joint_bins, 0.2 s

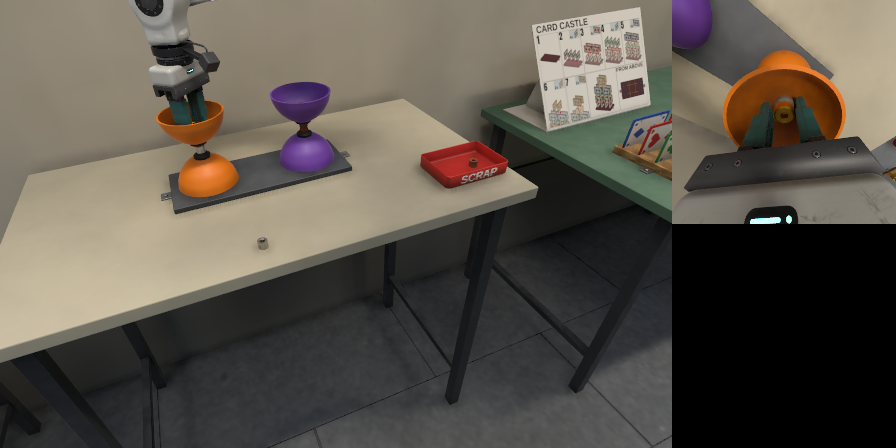R joints 0 78 -93 61 -99 81 -164, 821 334 139, 0 0 -100, -71 70 0, 33. Torso joints 548. Base. Camera 20 346 461, 74 -27 -61, -38 -93 -5

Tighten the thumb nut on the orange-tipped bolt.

128 128 128 128 128 128 128 1 128 128 128 128
